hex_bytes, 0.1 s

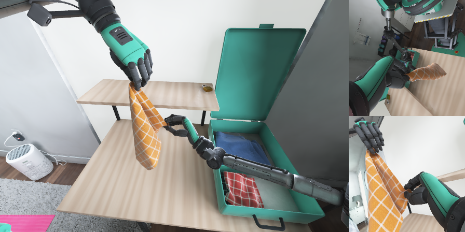R -39 352 377, -97 14 20, 7 -66 75, 0, tips 13 48 121, 22 54 125, 4 56 125, -12 50 122, -28 53 110. L -109 164 347, 2 96 27, -78 -16 61, 0, tips 14 -51 120, 21 -58 126, 4 -51 123, -12 -51 122, -27 -52 109. Base. Head 6 37. Camera 675, 0 63 78, 100 0 0

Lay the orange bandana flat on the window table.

7FA7EF7D38437CC81DFFF80080080080080080080080080080080080080080080081D80A83080E813746FFF800800800800800800800800800800800800800800800800800800800800
